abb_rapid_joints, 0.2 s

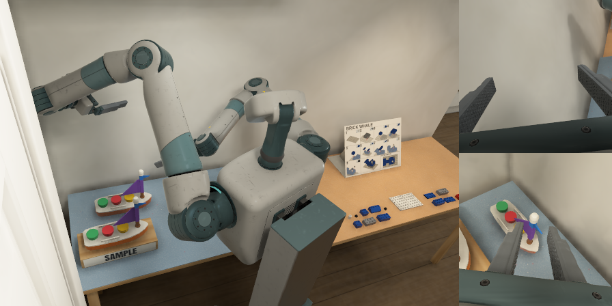R joints 90 24 -110 132 25 -75 -84, 579 13 305, 68 33 -65, 44 -90 0, 38. L joints 135 -13 136 99 101 110 -157, 668 160 640, 31 -91 -27, -90 -18 -41, 128. Torso joints 865. Camera -400 641 1317, 54 -56 -63, -65 -75 11
T_ROB_R: MoveAbsJ [89.7,24.5,-109.8,131.6,24.7,-75.3,-83.6], vmax, fine, tool0;
T_ROB_R: g_MoveTo 37.8;
T_ROB_L: MoveAbsJ [135.0,-13.0,136.5,98.8,100.9,110.0,-156.7], vmax, fine, tool0;
T_ROB_L: g_MoveTo 128.0;
Set_torso [865.3];

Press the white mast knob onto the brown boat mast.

Stop;
